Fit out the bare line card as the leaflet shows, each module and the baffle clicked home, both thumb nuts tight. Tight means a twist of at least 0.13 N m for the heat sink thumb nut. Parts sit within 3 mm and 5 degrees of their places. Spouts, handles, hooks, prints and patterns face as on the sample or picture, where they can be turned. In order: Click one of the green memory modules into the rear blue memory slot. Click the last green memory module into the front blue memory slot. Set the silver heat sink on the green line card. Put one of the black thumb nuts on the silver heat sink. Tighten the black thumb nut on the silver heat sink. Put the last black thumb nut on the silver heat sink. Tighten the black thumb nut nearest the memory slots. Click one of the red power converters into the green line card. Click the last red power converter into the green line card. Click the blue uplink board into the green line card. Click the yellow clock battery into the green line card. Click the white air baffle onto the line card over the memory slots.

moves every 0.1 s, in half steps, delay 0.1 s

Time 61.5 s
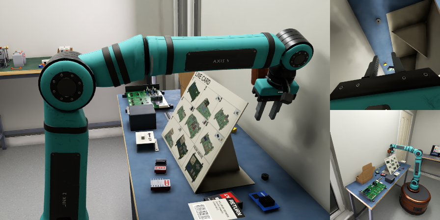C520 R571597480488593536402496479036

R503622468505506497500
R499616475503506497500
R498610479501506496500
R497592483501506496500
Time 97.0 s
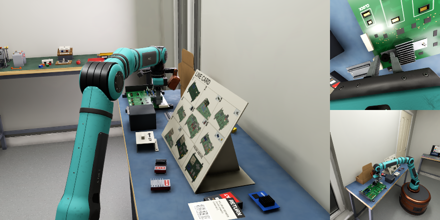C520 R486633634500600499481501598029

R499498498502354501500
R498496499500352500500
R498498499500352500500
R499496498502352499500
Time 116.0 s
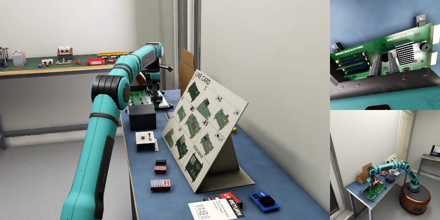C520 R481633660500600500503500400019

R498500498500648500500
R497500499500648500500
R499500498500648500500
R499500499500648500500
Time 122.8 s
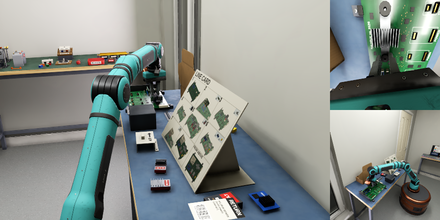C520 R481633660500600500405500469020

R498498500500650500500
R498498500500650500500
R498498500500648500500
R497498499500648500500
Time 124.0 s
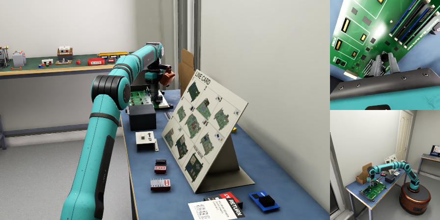C520 R481633660499600500557500582020

R499498498500602500500
R500498497500558500500
hold
hold
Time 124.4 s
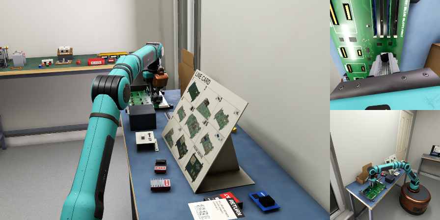C520 R481633660499600500591500540020

hold
hold
R499498497501488498510
R499498497501470498509
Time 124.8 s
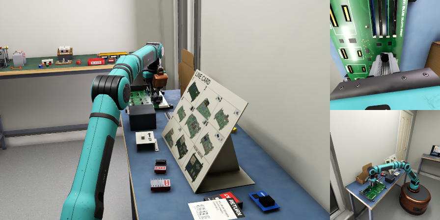C520 R481633660499600500592500539023

R497496497500432500500
R496494498500396500500
R498496499500368500500
R498496499500358500500
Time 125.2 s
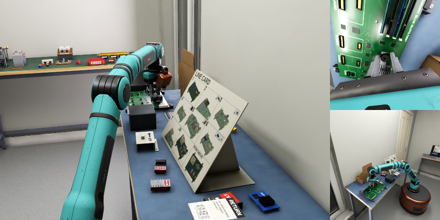C520 R481633660499600500570500571029

R497498497500354500500
R496496497500354500500
R498498499502352499500
R498496498502352500500
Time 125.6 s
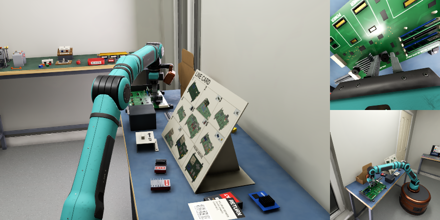C520 R481633660499600499497501600029

R498498498502352500500
R499496497500354500500
R499496497500354500500
R499496499500354500500
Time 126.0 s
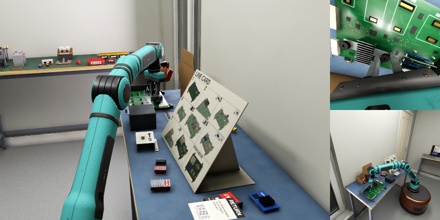C520 R481633660500600499424500565029

R499496498500354500500
R497498499500354500500
R498498498500352500500
R498498498500352500500
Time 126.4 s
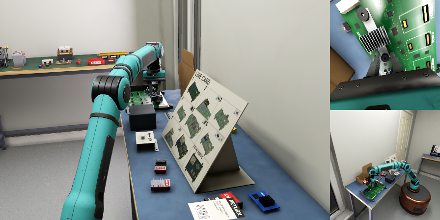C520 R481633660500600499401500489029

R498496498502352500500
R499496497502354501500
R500496497500354500500
R499496499500354500500
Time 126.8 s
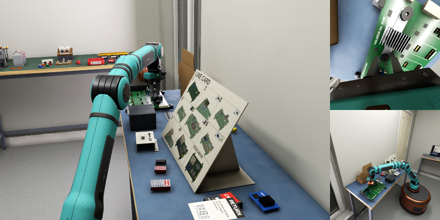C520 R481633660500600500440500420029

R497496499498352501500
R497496499498352501500
R498498498500354500500
R498498498500358500500
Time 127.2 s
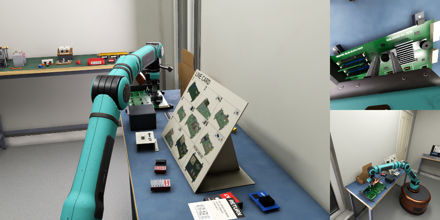C520 R481633660500600500519500402029

R499498498500380500500
R498496499500408500500
R498496499500442500500
R497496497500474500482
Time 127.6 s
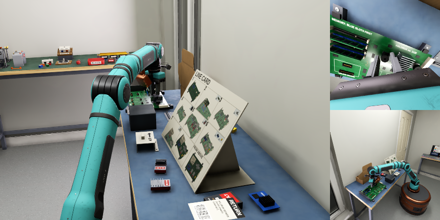C520 R481633660500600500574500433029

R497496497500514500500
R498498497500552500500
R497498497500592500500
R497498497500622500500
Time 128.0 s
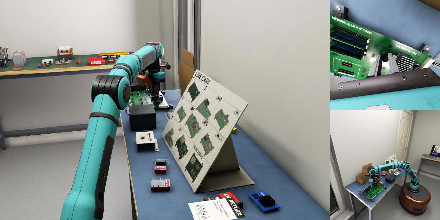C520 R481633660500600500569500427020

R497498497500640500500
R497498498500648500500
R499498497500648500500
R498498498500648500500
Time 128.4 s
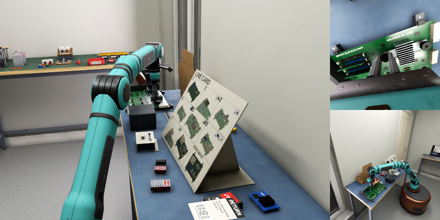C520 R481633660500600500499500400020

R498498498500648500500
R497498499500648500500
R497498499500648500500
R499498499500648500500
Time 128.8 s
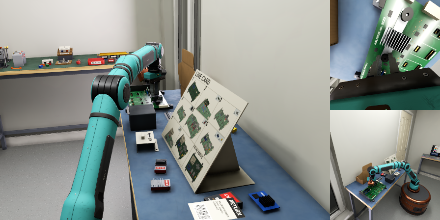C520 R481633660500600500426500433020

R498498499500650500500
R498498499500650500500
R498498500500650500500
R498498500500648500500
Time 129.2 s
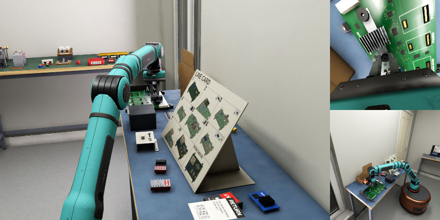C520 R481633660500600500401500510020

R498498498500648500500
R499498498500648500500
R499498498500648500500
R499498499500648500500
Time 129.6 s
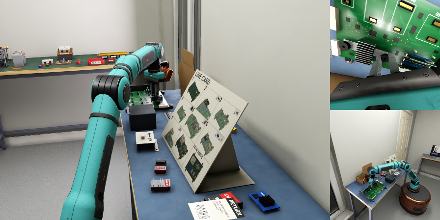C520 R481633660500600500440500580020

R498498499500648500500
R498498499500650500500
R498498498500650500500
R500498498500650500500
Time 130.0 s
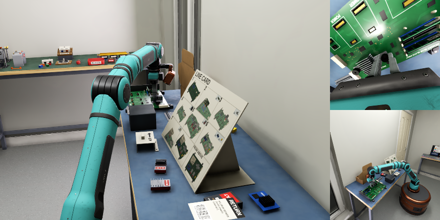C520 R481633660500600500519500598020

R499498498500648500500
R499498498500640500500
R499498498500602500500
hold
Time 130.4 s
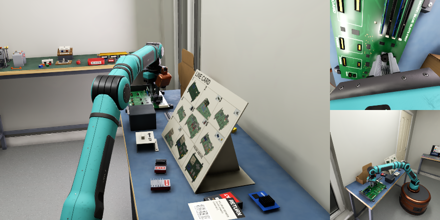C520 R481633660499600500584500554020

R499498497500522500500
hold
hold
hold
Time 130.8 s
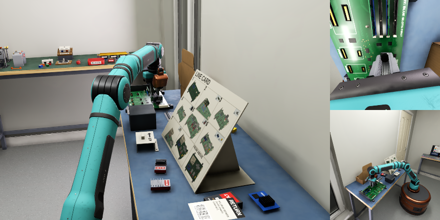C520 R481633660499600500592500539020

R499498497500488500510
R499498497501470498509
R499496497501432498500
R496494498501396498500
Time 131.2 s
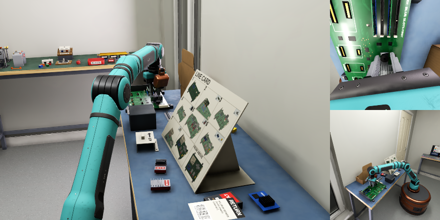C520 R481633660500600500588500547029

R497496498500370500500
R497498497500358500500
R499498498500354500500
R499496498500354500500
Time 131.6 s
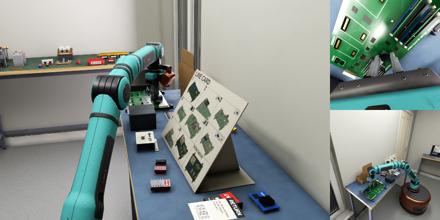C520 R481633660500600500537500593029

R498496499500354500500
R498496498500354500500
R498496498502354500500
R499496497502352501500
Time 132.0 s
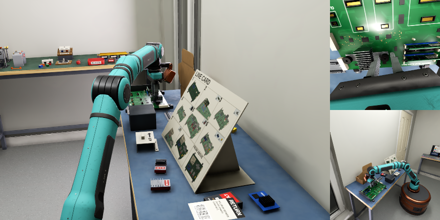C520 R481633660500600499457501590029

R499498497502352501500
R497498497500352500500
R497498500500354500500
R497496499500354500500
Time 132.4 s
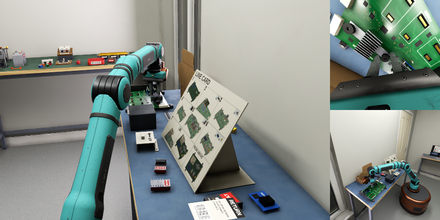C520 R481633660500600499404500530029

R498496498500354500500
R498496498500354500500
R498496498500352500500
R499496497500352500500
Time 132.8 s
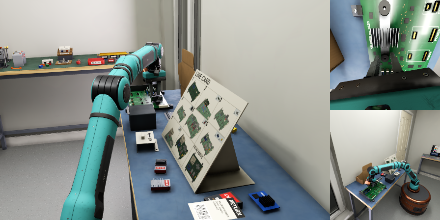C520 R481633660500600499413500450029

R500498497500352500500
R499498499500354500500
R499498498500354500500
R497496499500354500500
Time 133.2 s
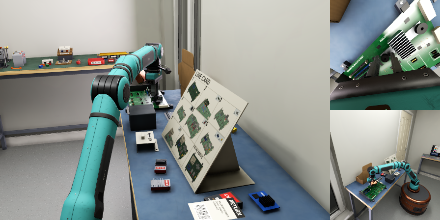C520 R481633660501600500478500403029

R498496498500354500500
R498496498500358500500
R499496498500380500500
R498496499500408500500
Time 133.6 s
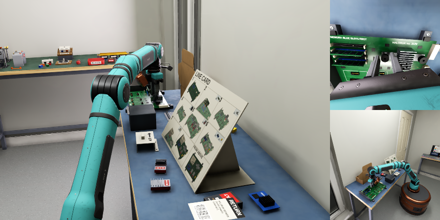C520 R481633660500600501555500416029

R498496499500442500500
R499498499500472500483
R497498497500514500500
R498498497499552498500
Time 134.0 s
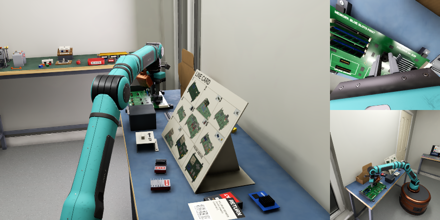C520 R481633660500600501579500439020

R497498497500592500500
R497498497500622500491
R497498497500640500500
R497498496500646500500
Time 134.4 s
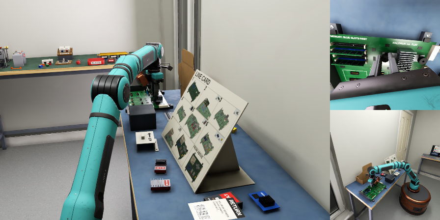C520 R481633660500600500539500408019

R497498497500648500500
R498498498500648500500
R498498498500648500500
R497498499500648500500
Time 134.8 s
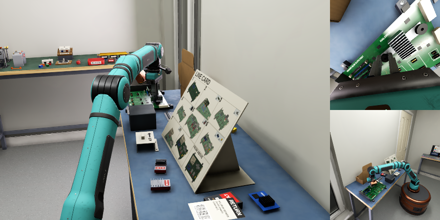C520 R481633660501600500459500409019

R497498499500648500500
R497498500500650500500
R498498499500650500500
R498498499500650500500
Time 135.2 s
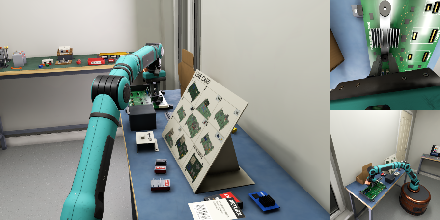C520 R481633660500600499405500469019

R498498500500648500500
R498498500500648500500
R498498500500648498500
R499498498499648498500
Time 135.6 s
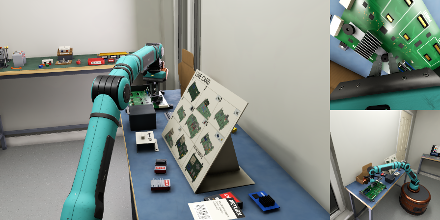C520 R481633660499600499413500549019

R499498498500648497500
R499498499500648497500
R498498499498648499500
R500498500498650499500
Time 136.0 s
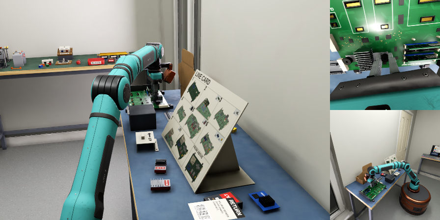C520 R481633660499600500478500597019

R500498498500650500500
R500498498500648500500
R499498498498648501500
R499498498498640501500
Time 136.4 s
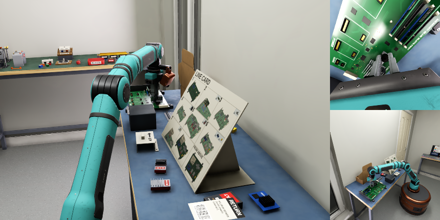C520 R481633660500600501557500582019

R499498498497602500500
R500498497497558500500
hold
R499496497500506500500
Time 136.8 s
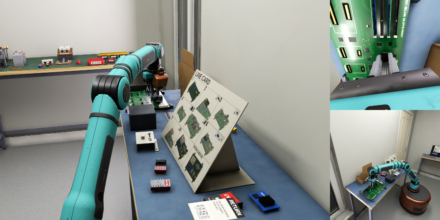C520 R481633660500600500591500541019

hold
R499496497500500500500
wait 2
R499496497500488500510
R499496497500470500500
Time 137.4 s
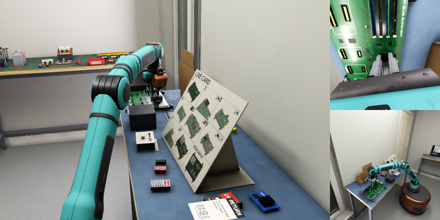C520 R481633660500600500592500540023

R499496497500432500500
R497498496500396500500
R497498498500370500500
R497498497500358500500
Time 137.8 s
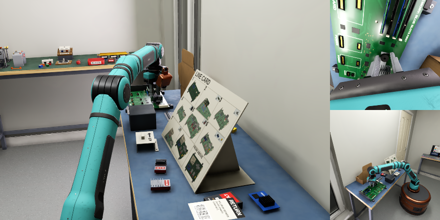C520 R481633660500600500570500571029

R499496498500354500500
R499496498500352500500
R499496498502352499500
R498498498502352500500
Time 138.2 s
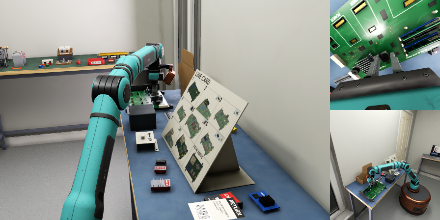C520 R481633660500600499497501600029

R498498498502354500500
R497496497500354500500
R498496499500354500500
R499496499500354500500
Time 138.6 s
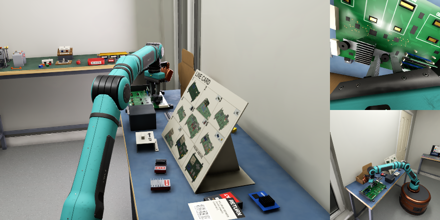C520 R481633660500600500424500566029

R499498498500352500500
R499498498500352500500
R498496498500352500500
R498496498500354500500
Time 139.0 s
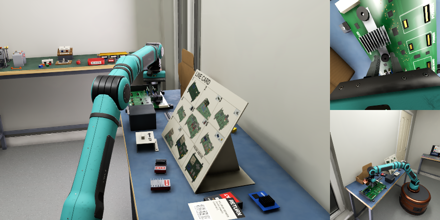C520 R481633660500600499401500489029

R498496498500354500500
R499498497500354500500
R498496499500354500500
R499496499500354500500
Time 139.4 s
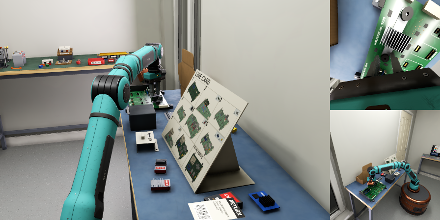C520 R481633660501600500449500414029

R497496499500352500500
R497496497500352500500
R498498498498352500500
R498496498498358500500
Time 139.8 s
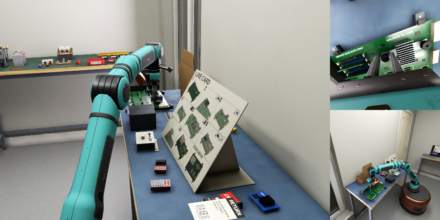C520 R481633660501600500519500402029

R499498498500380500500
R498498499500408500500
R497496498500442500500
R499496499500474500483
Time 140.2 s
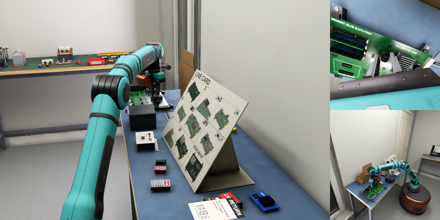C520 R481633660500600500574500433029

R499496498500514500500
R499496498500552500500
R499496498500592500500
R497496497500622500500
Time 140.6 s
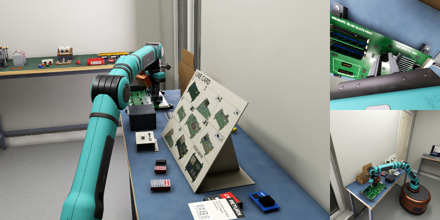C520 R481633660500600500569500427021

R497496497500640500500
R498496499500646500500
R499496497500648500500
R498496498500650500500
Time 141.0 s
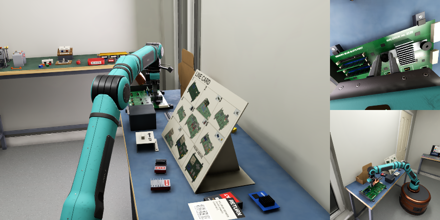C520 R481633660500600500499500400021

R498496498500650500500
R497496499500650500500
R499496498500650500500
R499496499500650500500
